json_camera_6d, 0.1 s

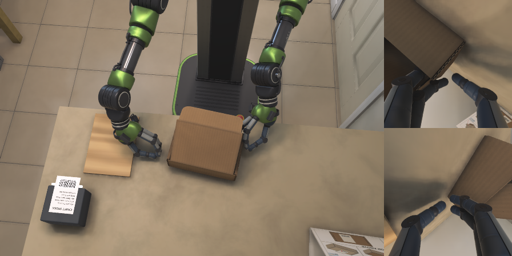R -125 83 1218, 72 61 34, 69 -56 -45, 7, tips 0 -13 145, 12 12 147, -12 11 147. L 184 55 1194, -48 88 7, 80 40 45, 19, tips 0 16 145, 12 -35 150, -12 -6 146. Base. Camera 1193, -2 -37 -93
{"right": {"position": [-0.125, 0.083, 1.218], "rotation": [0.085, -0.560, 0.824, 0.690, -0.564, -0.455], "gripper": 0.007, "thumb": [0.000, -0.013, 0.145], "index": [0.012, 0.012, 0.147], "middle": [-0.012, 0.011, 0.147]}, "left": {"position": [0.184, 0.055, 1.194], "rotation": [-0.370, -0.271, 0.889, 0.797, 0.399, 0.454], "gripper": 0.019, "thumb": [0.000, 0.016, 0.145], "index": [0.012, -0.035, 0.150], "middle": [-0.012, -0.006, 0.146]}, "base": [0.000, 0.000, 0.000]}

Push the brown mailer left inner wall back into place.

{"right": {"position": [-0.124, 0.083, 1.218], "rotation": [0.085, -0.560, 0.824, 0.690, -0.564, -0.455], "gripper": 0.007, "thumb": [0.000, -0.013, 0.146], "index": [0.012, 0.012, 0.147], "middle": [-0.012, 0.011, 0.147]}, "left": {"position": [0.187, 0.034, 1.186], "rotation": [-0.370, -0.270, 0.889, 0.797, 0.399, 0.453], "gripper": 0.020, "thumb": [0.000, 0.016, 0.145], "index": [0.012, -0.037, 0.149], "middle": [-0.012, -0.005, 0.146]}, "base": [0.000, 0.000, 0.000]}
